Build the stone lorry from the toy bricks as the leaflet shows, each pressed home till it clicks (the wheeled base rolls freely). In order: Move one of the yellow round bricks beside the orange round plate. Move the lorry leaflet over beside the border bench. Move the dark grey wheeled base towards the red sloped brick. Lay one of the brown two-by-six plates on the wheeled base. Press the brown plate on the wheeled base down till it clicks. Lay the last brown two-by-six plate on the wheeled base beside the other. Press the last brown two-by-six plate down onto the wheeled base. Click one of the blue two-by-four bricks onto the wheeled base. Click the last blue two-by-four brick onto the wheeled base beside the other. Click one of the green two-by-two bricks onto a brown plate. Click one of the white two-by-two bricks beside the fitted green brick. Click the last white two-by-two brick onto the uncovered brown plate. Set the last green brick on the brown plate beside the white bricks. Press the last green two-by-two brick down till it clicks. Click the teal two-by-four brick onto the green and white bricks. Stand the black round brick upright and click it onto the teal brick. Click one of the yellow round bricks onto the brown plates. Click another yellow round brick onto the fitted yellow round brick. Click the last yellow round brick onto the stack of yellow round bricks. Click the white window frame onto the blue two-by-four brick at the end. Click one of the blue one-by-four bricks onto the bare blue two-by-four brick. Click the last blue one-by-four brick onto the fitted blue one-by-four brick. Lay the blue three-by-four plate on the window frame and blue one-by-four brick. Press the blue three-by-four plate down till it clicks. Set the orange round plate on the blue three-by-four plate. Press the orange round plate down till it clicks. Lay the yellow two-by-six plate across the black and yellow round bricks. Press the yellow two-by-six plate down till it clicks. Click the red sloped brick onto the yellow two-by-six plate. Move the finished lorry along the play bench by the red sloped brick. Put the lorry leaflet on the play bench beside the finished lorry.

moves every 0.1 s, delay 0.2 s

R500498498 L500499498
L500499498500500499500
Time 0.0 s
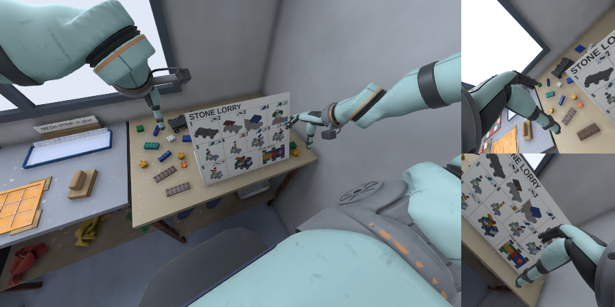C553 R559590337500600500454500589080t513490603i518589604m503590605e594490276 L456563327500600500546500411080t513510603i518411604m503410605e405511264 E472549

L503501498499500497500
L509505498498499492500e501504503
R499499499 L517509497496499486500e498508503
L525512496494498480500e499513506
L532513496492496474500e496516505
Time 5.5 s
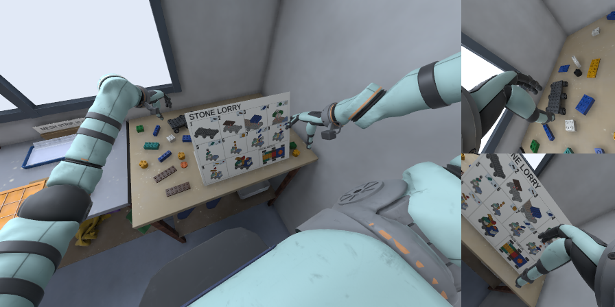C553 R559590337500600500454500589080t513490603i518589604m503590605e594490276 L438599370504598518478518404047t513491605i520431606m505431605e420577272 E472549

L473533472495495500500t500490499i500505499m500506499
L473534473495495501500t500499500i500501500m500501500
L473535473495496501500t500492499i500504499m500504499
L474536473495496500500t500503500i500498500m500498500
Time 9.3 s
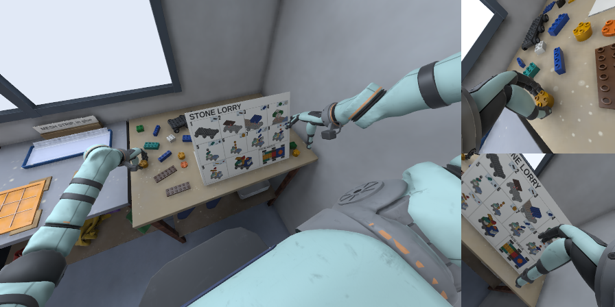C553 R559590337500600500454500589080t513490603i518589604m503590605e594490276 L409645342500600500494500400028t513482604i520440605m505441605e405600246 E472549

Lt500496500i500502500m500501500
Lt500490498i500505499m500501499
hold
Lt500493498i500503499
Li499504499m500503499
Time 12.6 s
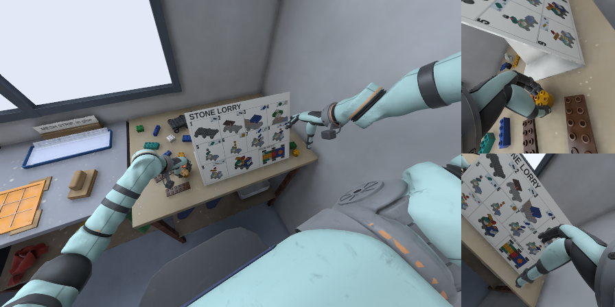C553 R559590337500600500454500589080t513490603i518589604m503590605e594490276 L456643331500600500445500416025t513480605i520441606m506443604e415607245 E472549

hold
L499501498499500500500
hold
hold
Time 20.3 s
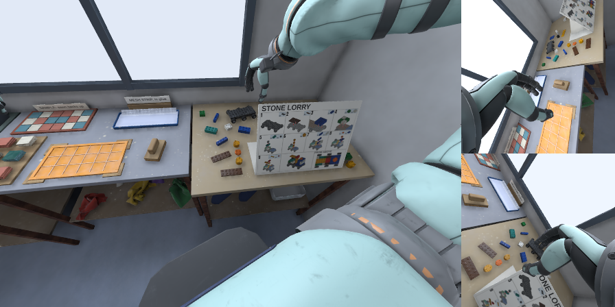C553 R519560349500600500454500589045t513511605i518568606m504568605e594497293 L379553310501600500445501416041t513488605i520434606m506434606e374552234 E472549

R503496501501501500500
R510490508501504500500
R522483518502508500500
R537477527503512500500
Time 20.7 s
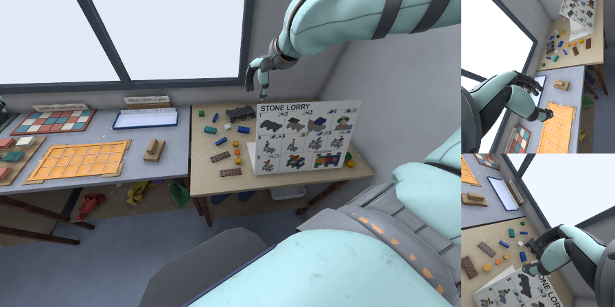C553 R519560349500600500454500589045t513511605i518568606m504568605e593497293 L379553310500600500445500416041t513488605i520434606m506434606e373552234 E472549

R551474532502516501500
R562475534499518501500
R568480531496518501500e520522499
R569488526493517502500e519527504
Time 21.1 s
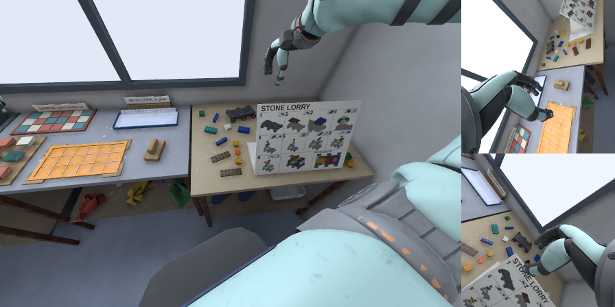C553 R531552359500600503467497595045t513511605i518568606m504568605e601503291 L379553310500600500445501416041t513488605i520434606m506434606e374552234 E472549

R566499521489515501500e515530510
R558509515486511500500e510532517
R546516511484506500500
R533518509483501499500e497529527
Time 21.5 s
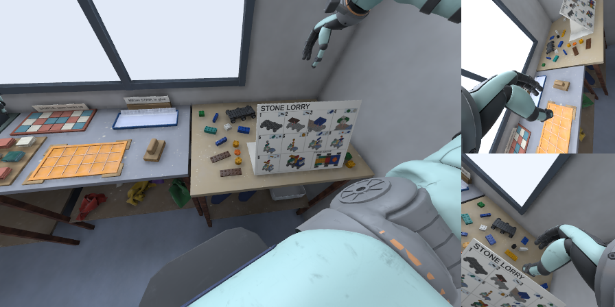C553 R563546373495600492495508600045t513511605i518568606m504568605e609514293 L379553310500600500445501416041t513488605i520434606m506434606e373552234 E472549

R522518507483497497500e491524529
R511514506485495496500e486517529
R505509505487494496500e484511525
R501504503490493495500e484507522
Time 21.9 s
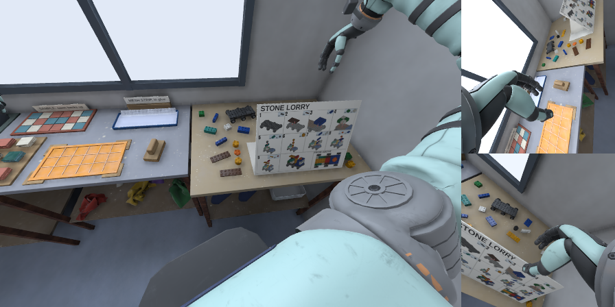C553 R579554377494594468498532595045t513511605i518568606m504568605e608526303 L379553310500600500445500416041t513488605i520434606m506434606e373552234 E472549

R499500502493494496500e486503517
R500498500495496497500
R500498499
R500498499500499499500
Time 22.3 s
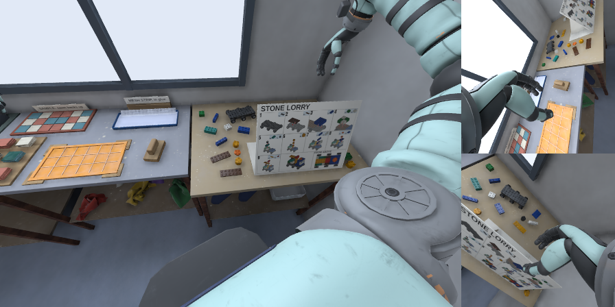C553 R580557378503588452491548588045t513511605i518568606m504568605e603529311 L379553310500600500445500416041t513488605i520434606m506434606e373552234 E472549

hold
R500498498500500500500
hold
R500501499
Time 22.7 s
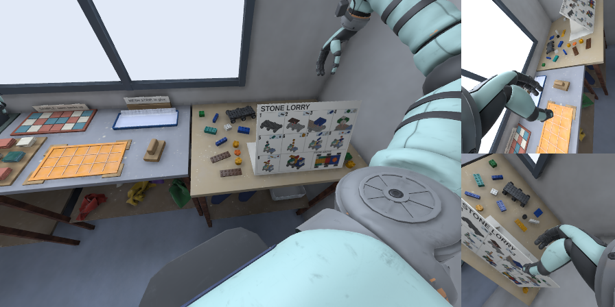C553 R580557379506587451490550586045t513511605i518568606m504568605e601529313 L379553310500600500445500416041t513488605i520434606m506434606e373552234 E472549

R499506499
R499514498
R499524498
R500533498
R499536499
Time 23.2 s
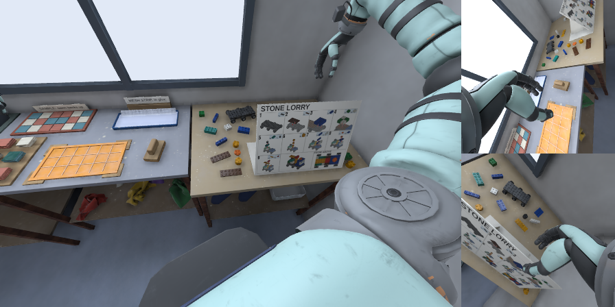C553 R580560379506587450490550586045t513511605i518568606m504568605e602530312 L379553310500600500445500416041t513488605i520434606m506434606e373552234 E472549

R499532499
R499522498
R500512498
R500504498
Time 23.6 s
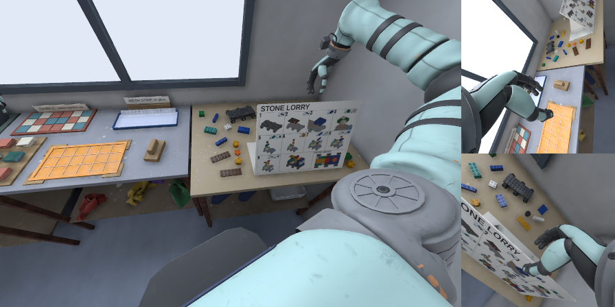C553 R580576379506587450490550586045t513511605i518568606m504568605e604533311 L379553310500600500445500416041t513488605i520434606m506434606e373552234 E472549

hold
hold
hold
hold
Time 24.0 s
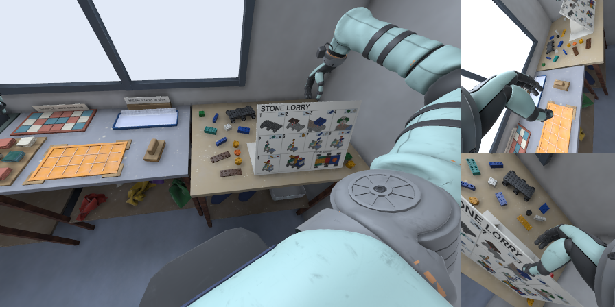C553 R580579378506587451490550586045t513511605i518568606m504568605e605533310 L379553310500600500445500416041t513488605i520434606m506434606e373552234 E472549

hold
hold
R499498498
R498498498
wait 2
R500502497
R501506494
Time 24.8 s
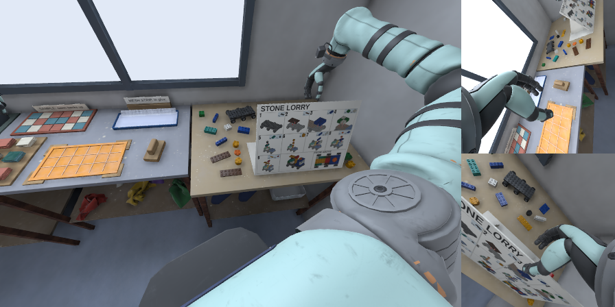C553 R579579378505587451490550586045t513511605i518568606m504568605e605533311 L379553310500600500445500416041t513488605i520434606m506434606e373552234 E472549

R502511491
R502515489
R502516489
R502515489
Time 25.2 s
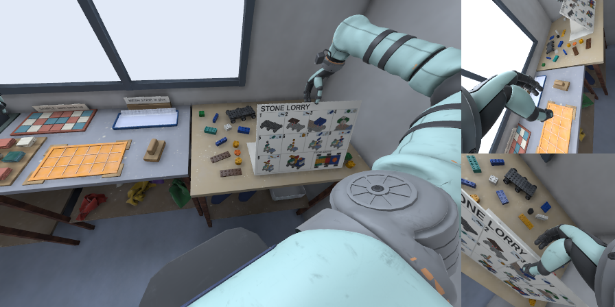C553 R580583376505587451490550586045t513511605i518568606m504568605e606533309 L379553310500600500445500416041t513488605i520434606m506434606e373552234 E472549

R501512491
R501508493
hold
R500500498
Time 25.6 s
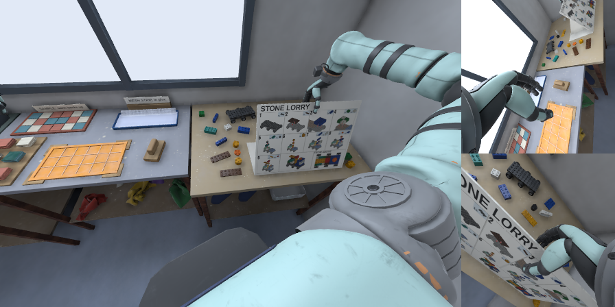C553 R580590373506587451490550586045t513511605i518568606m504568605e608532306 L379553310500600500445500416041t513488605i520434606m506434606e373552234 E472549

hold
Rt500505500i500495500m500495500
hold
Ri500495500m500495500
Rt500504500i500494500m500495500
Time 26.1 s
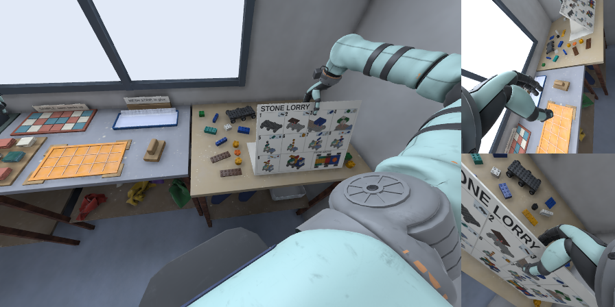C553 R581591372505587451490550586045t513511605i518568606m504568605e609532305 L379553310500600500445500416041t513488605i520434606m506434606e373552234 E472549

Rt500504500i500494500m500495500
Rt500504500i500494500m500495500
Rt500505500i500494500m500495500
Rt500505500i500494500m500495500
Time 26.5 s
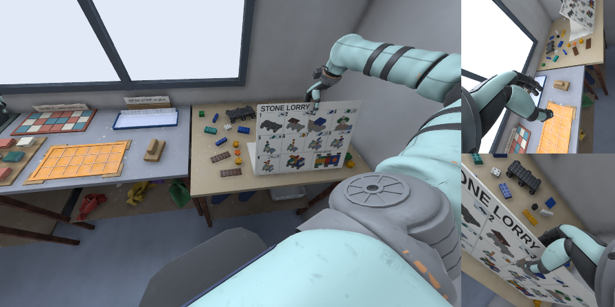C553 R581591372505587451490550586032t513516605i518561606m504561605e609532305 L379553310500600500445500416041t513488605i520434606m506434606e373552234 E472549

Rt500505500i500494500m500495500
Rt500505500i500494500m500495500
Rt500505500i500494500m500495500
Rt500505500i500493500m500495500
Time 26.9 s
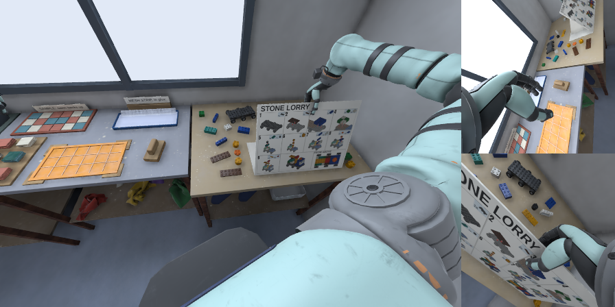C553 R581591372505587451490550586019t513522605i518553606m504554605e609532305 L379553310500600500445500416041t513488605i520434606m506434606e373552234 E472549

Rt500505500i500493500m500494500
Rt500505500i500494500m500494500
Rt500506500i500496499m500494500
Rt500506499
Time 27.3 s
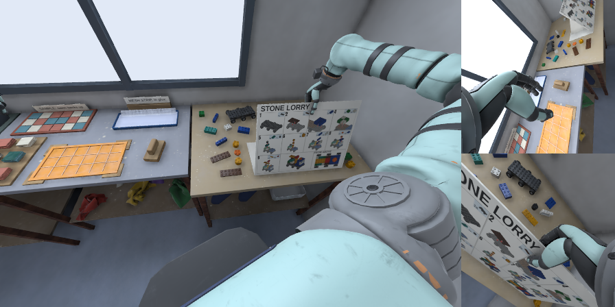C553 R581591372505587451490550586006t513528605i518546606m504548606e609532305 L379553310500600500445500416041t513488605i520434606m506434606e373552234 E472549

Rt500504498i500495498m500499499
Rt501511496i499491497m500497498
Rt502518493i498487495m500495497
Rt502520492i498487494m500495497
Rt502521491m500495497
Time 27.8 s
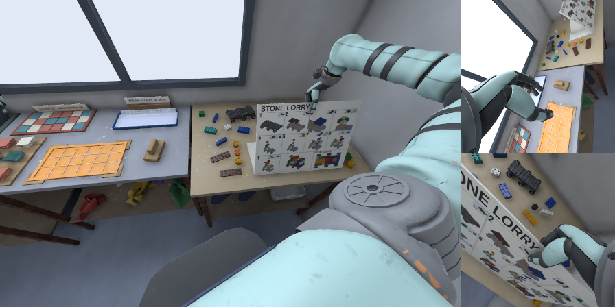C553 R581591372505587451490550586000t513530605i518541605m504543605e609532305 L379553310500600500445500416041t513488605i520434606m506434606e373552234 E472549

R500497497
R500496494502500500500i496486494
R501494490504500501500t501520492
R502491485506500501500
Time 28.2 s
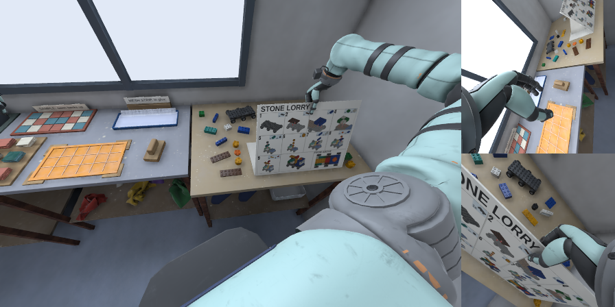C553 R581591371505587451490549586000t513531604i519541605m503542605e609532305 L379553310500600500445500416041t513488605i520434606m506434606e373552234 E472549

R502489481507500501500
R502489480508500501500
R502489480508500501500
R502489479508500501500e502479473
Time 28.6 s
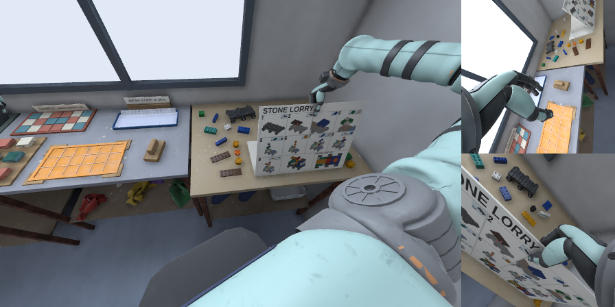C553 R581588365504591460490541591000t513531605i519541605m503542604e611523297 L379553310500600500445500416041t513488605i520434606m506434606e373552234 E472549

R502489479508500501500
R502490479508500502500
R502488481507500501500
R502484486505500501500
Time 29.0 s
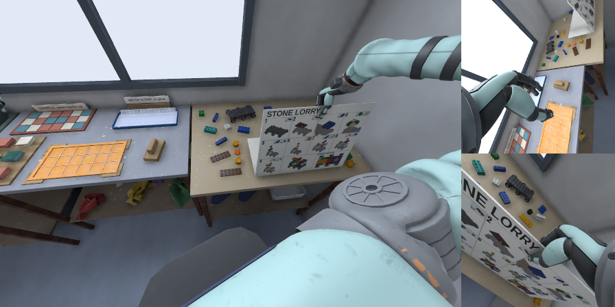C553 R582585358504595470490530595000t513531605i519541605m503542605e612512284 L379553310500600500445500416041t513488605i520434606m506434606e373551234 E472549

R500477490503500501500
R497470493502499500500
R488471494501496500500
R474481493500491500500
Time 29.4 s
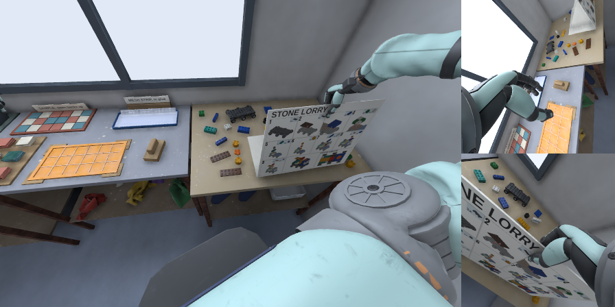C553 R582577352502598479489521597000t513531605i519541605m503543605e611506274 L379553310500600500445500416041t513488605i520434606m506434606e373551234 E472549

R465490493500488500500
R461496493500487500500t503521491i497486493m501494497
R459498492499487501500
R460498492499487501500
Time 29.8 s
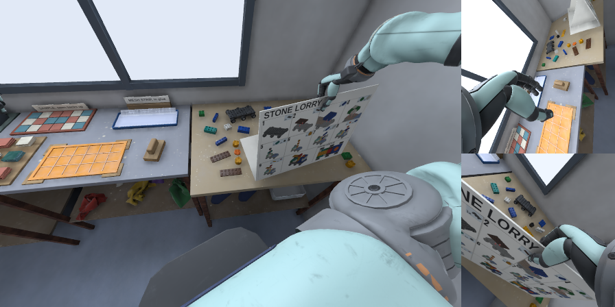C553 R570570350505598481476520595000t512531605i519541605m503543605e611505273 L379553310500600500445500416041t513488605i520434606m506434606e373552234 E472549

R461498492500487500500
R461498492500487500500
R460498493500486501500
R460498493500486501500
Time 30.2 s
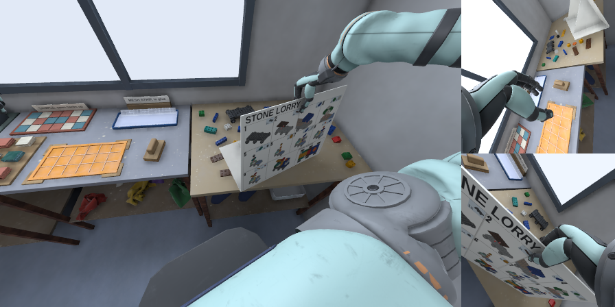C553 R553570347510598481457521588000t513531604i518541605m503543605e611509282 L379553310500600500445500416041t513488605i520434606m506434606e373551234 E472549

R460498492500487501500
R460498492500487501500
R460497492500487501500e484534542
R460497492500487500500e477530541
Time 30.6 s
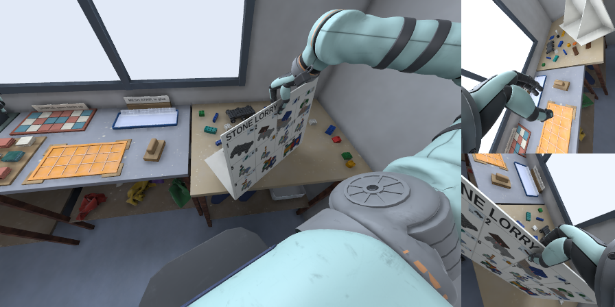C553 R535570344513598484440521577000t513531604i518541605m503543605e610521297 L379553310500600500445500416041t513488605i520434606m506434606e373551234 E472549

R460498492500486500500
R461499492500486500500
R461498492500487501500
R460498492500487501500
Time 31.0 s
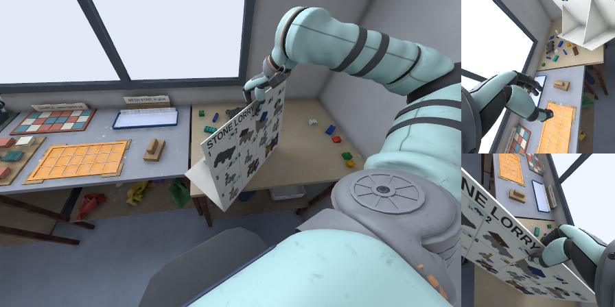C553 R518570341516598486425521563000t513531604i518541605m503543605e601535315 L379553310500600500445500416041t513488605i520434606m506434606e374551234 E472549

R461498492500487500500
R461497492501487500500
R461497492501487501500
R461498492500487501500
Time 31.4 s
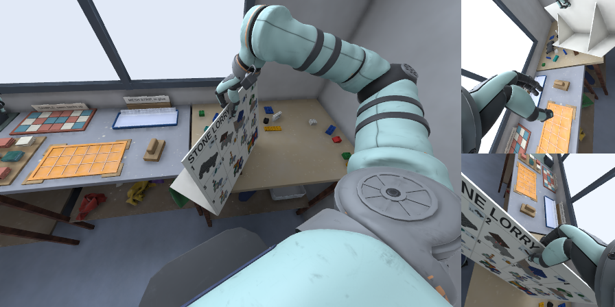C553 R500570339519598490414521547000t513531604i518541605m503543605e585541327 L379553310500600500445500416041t513488605i520434606m506434606e374551233 E472549

R461498492500487501500
R461498492500486501500e457511510
R462498492500487501500e458511507
R462498493500487501500
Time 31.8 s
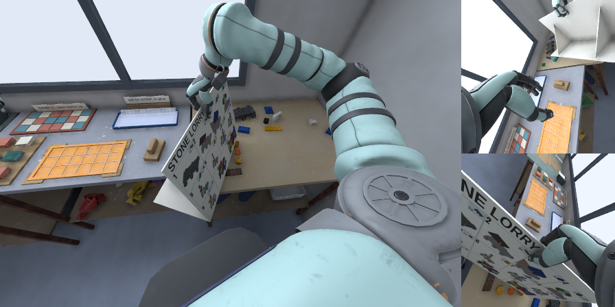C553 R482570336520598494406521528000t513531604i518541605m503543605e568544335 L379553310500600500445500416041t513488605i520434606m506434606e374551233 E472549

R466499493500488501500
R471501494500490501500
R479505496500493500500
R487510497501496500500
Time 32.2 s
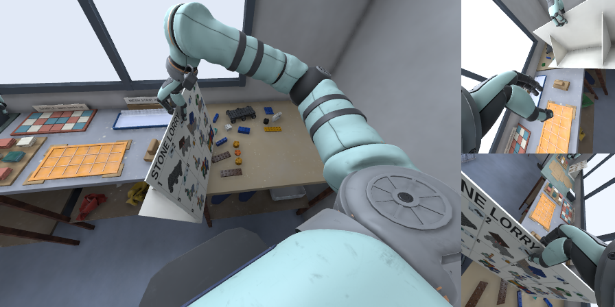C553 R466571333521598497403521510000t513531604i518541605m503543605e550548337 L379554310500600500445500416041t513488605i520434606m506434606e374552234 E472549

R494515498501498500500
R499517499t504520491m501493496
R498516499500500499500
R495514500500500498500
